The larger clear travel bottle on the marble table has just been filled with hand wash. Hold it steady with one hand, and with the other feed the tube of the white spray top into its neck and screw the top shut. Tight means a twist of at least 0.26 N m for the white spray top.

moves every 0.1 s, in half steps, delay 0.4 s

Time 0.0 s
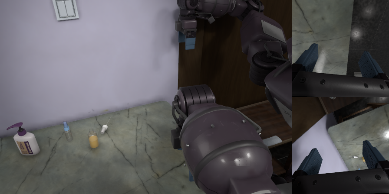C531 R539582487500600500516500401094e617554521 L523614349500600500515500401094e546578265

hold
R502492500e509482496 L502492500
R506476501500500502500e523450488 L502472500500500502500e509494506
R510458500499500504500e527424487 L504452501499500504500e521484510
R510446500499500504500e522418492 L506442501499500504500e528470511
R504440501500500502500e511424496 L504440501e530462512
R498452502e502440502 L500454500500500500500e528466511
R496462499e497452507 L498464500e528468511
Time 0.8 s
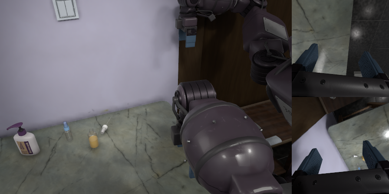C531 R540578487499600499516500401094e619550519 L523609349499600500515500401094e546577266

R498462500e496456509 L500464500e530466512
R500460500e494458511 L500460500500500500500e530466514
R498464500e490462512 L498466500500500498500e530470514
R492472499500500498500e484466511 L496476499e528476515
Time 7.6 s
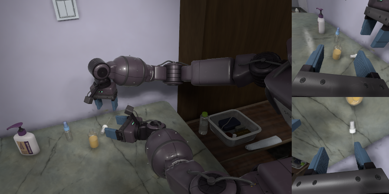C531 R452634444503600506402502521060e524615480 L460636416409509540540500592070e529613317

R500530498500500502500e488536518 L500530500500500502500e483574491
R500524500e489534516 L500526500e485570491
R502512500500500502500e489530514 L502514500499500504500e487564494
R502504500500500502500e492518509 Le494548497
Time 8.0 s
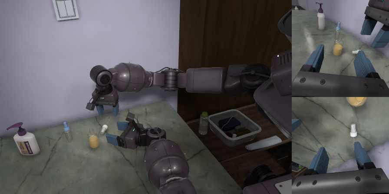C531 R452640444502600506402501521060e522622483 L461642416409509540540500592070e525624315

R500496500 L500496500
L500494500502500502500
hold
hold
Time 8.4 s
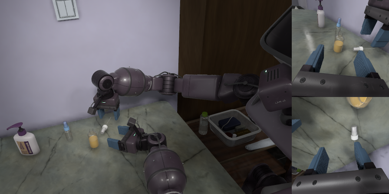C531 R452645444501600505402500521060e519630487 L461647416408507539540501592070e522640313

hold
hold
Le490472500
Le484448499
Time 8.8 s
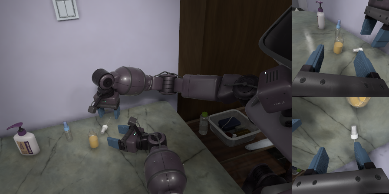C531 R452644444500600505402499521060e519630487 L461646416408506539540501592070e522642313

L500500500e484440501
Le485440505
Le486440508
Le491454506
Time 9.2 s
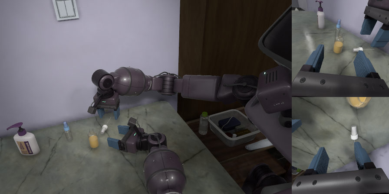C531 R452644444501600505402500521060e519630487 L461646416408506540540501592070e520637313

hold
hold
L498502500
hold
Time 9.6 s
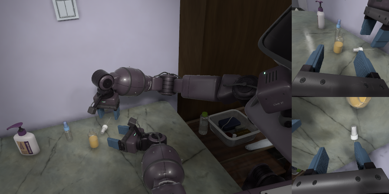C531 R452644444501600505402500521060e519630487 L461646416408506540540501592070e518625314

hold
R498504500 L491504504
R493508503e501490504 L480508509500502498500
R485516505e501482506 L465514516500504498500
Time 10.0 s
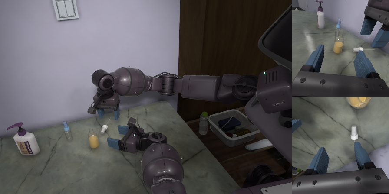C531 R452644444501600505402499521060e519630487 L461646416408506539540501592070e517624314

R480518507e499478504 L450520519500506498500
R475524505e496482499 L441526524500506498500
R474526507e494484497 L440528526500506498500
R482516507e496490499 L464520518e505524527
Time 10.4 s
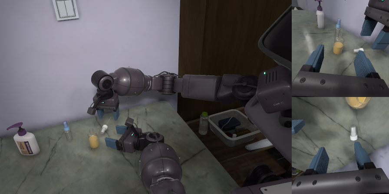C531 R451645444501600505402500521060e519630488 L458647418409507540540501591070e518625315

L489506506e505530505
L500500498e507532495
R496506501 L491504502500500500479e507528505
R485518505 L473514513
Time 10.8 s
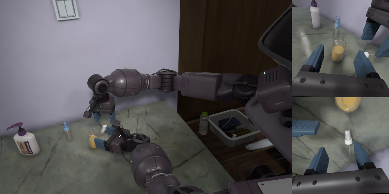C531 R446650446501600505402500521060e518626488 L446653423411508544544500590070e518627323

R479524506 L460522519
R479520506 L458516519
R487510504502502500500 L466508516
R493506503 L473506513
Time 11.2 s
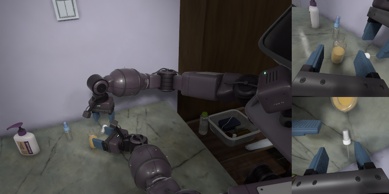C531 R445651446501600505402499521060e518625488 L444653424411508544544500590070e520633324

R498504502500500500500 L482506509
L489502504
L495500503
hold
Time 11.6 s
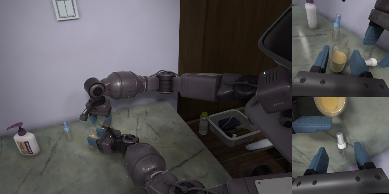C531 R441655447501600506402499522060e516626485 L435657428411508544544500590049e522635336

hold
hold
hold
R500500500500500500497 L500500500500500500497
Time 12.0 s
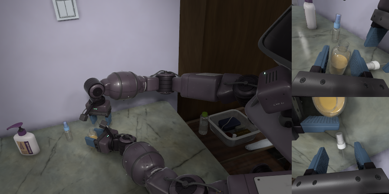C531 R441655447501600506402499522060e516626485 L434657429411508544544500590049e522635338

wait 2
L500500500500500500497
R500500500500500500497
L500500500500500500497
R500500500500500500497
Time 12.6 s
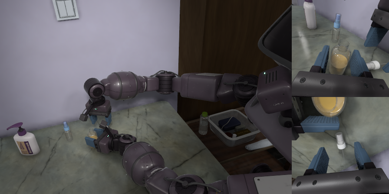C531 R441655447501600506402499522060e516626485 L434657429411508544544500590046e522635338

L500500500500500500497
R500500500500500500497
L500500500500500500497
R500500500500500500497
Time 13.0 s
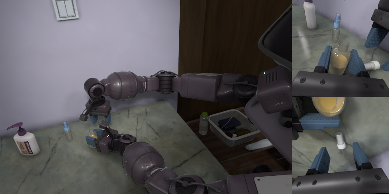C531 R441655447501600506402499522054e516626485 L433657429411508544544500590040e522635338

L500500500500500500497
R500500500500500500497 L500500500500500500497
L500500500500500500497
R500500500500500500497 L500500500500500500497
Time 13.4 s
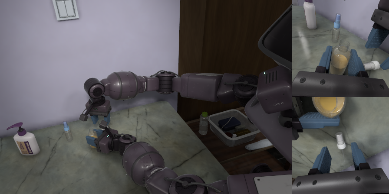C531 R441655447501600506402499522048e516626485 L433657429411508544544500590037e522635338

hold
R500500500500500500497 L500500500500500500497
hold
R500500500500500500497 L500498500
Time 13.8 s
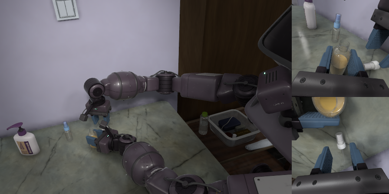C531 R441655447501600506402499522042e516626485 L433657429411508544544500590036e522635338

L502494498
L503490494
R500500500 L507488485
L515488474500498500500
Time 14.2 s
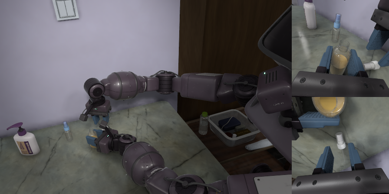C531 R441655447501600506402499522033e516626485 L433657429411508544544500590036e522635338

L521488461500496500500
R500504500 L528492450500496500500
R500510500 L531496441500494500500
R500520500 L531502441500494500500
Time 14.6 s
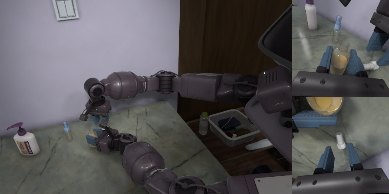C531 R441655447501600506402499522033e516626485 L435655426411508544544500590036e521634332

R500526502502500498500 L528506448500496500500
R500530502 L522510459500496500500
R500534500 L514510470
R500534502 L509512483
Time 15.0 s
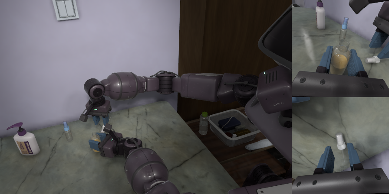C531 R441656447501600506402499522033e516627485 L440654417409508541541500591036e520634321

R500530502 L503512493e501500494
R500522500 L500508498
R502514500 L500502502
R500510500 L500504500
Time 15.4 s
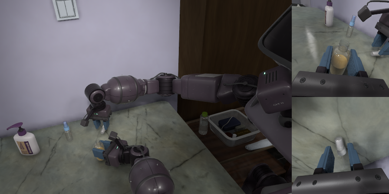C531 R441662448502600507402500522033e517630485 L445655408408508538538500592036e520636311

R500508500
hold
L500502500
hold
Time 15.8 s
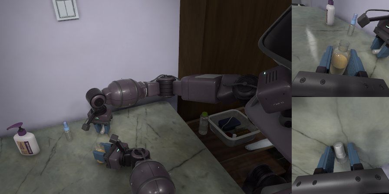C531 R441667448502600507402500522033e517632485 L445657406408508538538500592036e520636310

hold
R500500500500500500496
hold
R498500500500500500496
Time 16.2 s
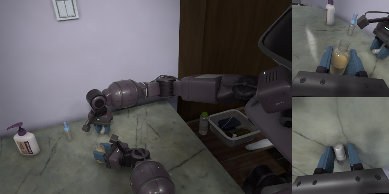C531 R441668448502600507402500522033e518632485 L445657407408508538538500592036e520636310

hold
R500500500
R500500500500500500496
hold
R500500500500500500496
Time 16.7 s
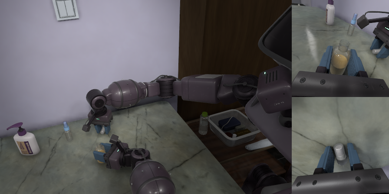C531 R441668448501600507402500522033e518632485 L445657406408508538538500592036e520636310

hold
R500500502500500500496
hold
R500500500500500500496
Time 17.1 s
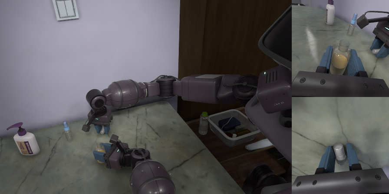C531 R441668448501600507402500522025e518632485 L445657406408508538538500592036e520636310

hold
R500500500500500500496
hold
R500498500
R500492500
R498482498
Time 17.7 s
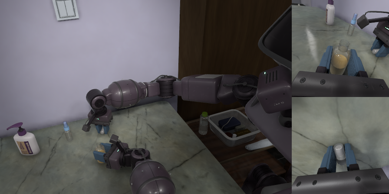C531 R441668448501600507402500522023e518632485 L445657406408508538538500592036e520636310

R499470496498498498500
R502454490491496494500
R504440480482492488500e489474492
R506430467471484482500e484458489
R506424454461480479500e481448484
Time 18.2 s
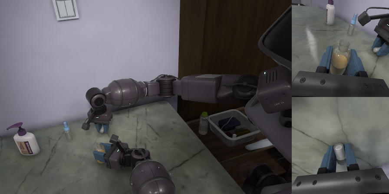C531 R441664448502600506402501521023e517631485 L445657406408508538538500592036e520636310

R508420445449476476500e480448478
R509422439442472475500e479456472
R510428435438472474500e479478461
R510436435435474476500e478508453
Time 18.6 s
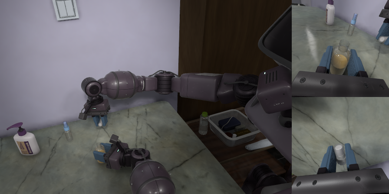C531 R442650441514598487402515509023e514623482 L445657407408508538538500592036e520637310

R510442435432478481500
R510450437430480483500
R509458439428484484500
R507464438429486487500
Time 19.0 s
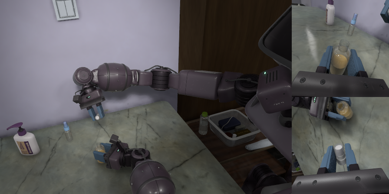C531 R444635429534583455406530483023e510617477 L445657407408508538538500592036e520637310

R506470444431490489500
R506476448435494490500
R503484460447498492500
R502490468458500494500
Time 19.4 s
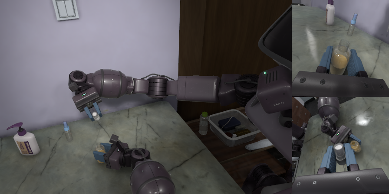C531 R446624415550546427414524455023e506623468 L445657406408508538538500592036e520636310

R502494478472500497500
R502498488484500497500
hold
hold
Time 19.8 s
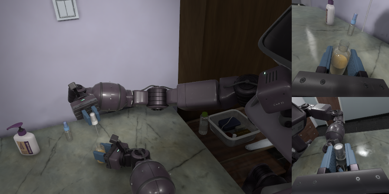C531 R447619405555508417417506445023e506633460 L445657407408508538538500592036e520636310

hold
hold
hold
hold
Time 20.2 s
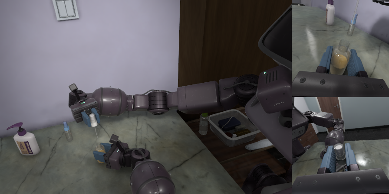C531 R448619402556498417417502444023e506637458 L445657407408508538538500592036e520636310

R498502500
hold
R500502500
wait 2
Re499490506
Re499482514
Re499478518
Re499480516
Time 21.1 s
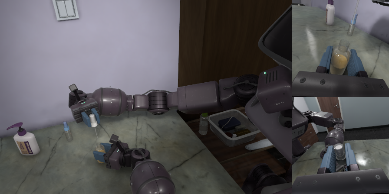C531 R448619402556498417417502444023e506637458 L445657407408508538538500592036e520636310

Re499480516
R500500500e497478514
Re497478514
Re498478512
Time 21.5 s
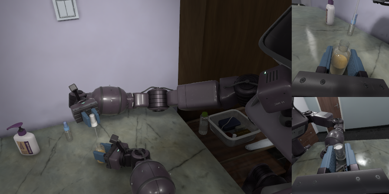C531 R448619402556498417417502444023e506634460 L445657407408508538538500592036e521636310

R498500500500500500500
hold
hold
hold
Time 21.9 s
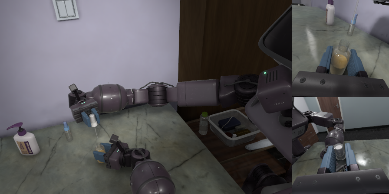C531 R448619402556498417417502444023e506628464 L445657407408508538538500592036e520637310

R500506498500502500500
R500510498500506500500
R500516498500508500500
R500522498500510500500e512526514
R501534496502508500500e511536508
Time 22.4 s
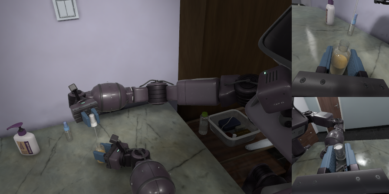C531 R448619402555498417417502445023e506628464 L445657407408508538538500592036e520636310

R500542498500506500500e510540500
R500550498e509540494
R502552500e508538489
R502550500e506530491
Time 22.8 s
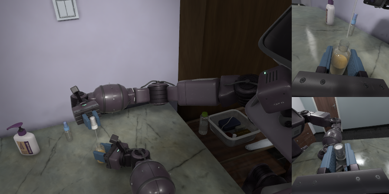C531 R448622402551498414414501449023e508631467 L445657407408508538538500592036e520636310

R500542500e505520493
R500530500
R500520500502500500500
R500510500
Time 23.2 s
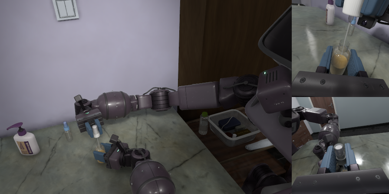C531 R448632401549498413413501451023e509640466 L445657407408508538538500592036e520637310

hold
hold
R500502500500500502500
R500504500501500504500
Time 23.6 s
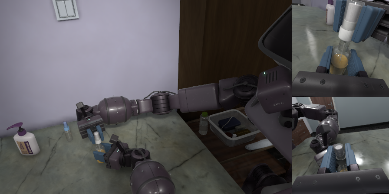C531 R448639401549499413413502451023e510643464 L445657407408508538538500592036e520637310

R500508498503502505500
R500510498501502504500
R500512500
R500512500
R500514500502500500500
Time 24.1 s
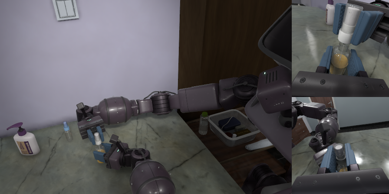C531 R448640401549500413413500451023e510643465 L445657407408508538538500592036e520637310

R500502500
hold
hold
hold
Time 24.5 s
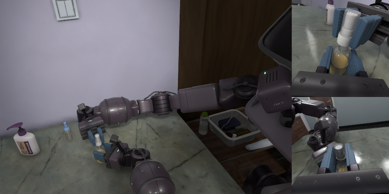C531 R449641401548501412412498452023e510643465 L445657407408508538538500592036e520637310

hold
hold
R498500502
R498498502500498500500
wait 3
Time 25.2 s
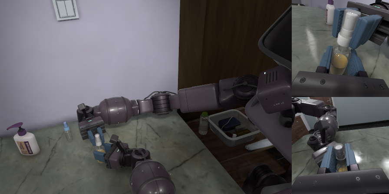C531 R449641401548502412412499452023e510643465 L445657407408508538538500592036e520637310

hold
R500502500
R500504500
R500508500500502500500
R500512500
R500514500
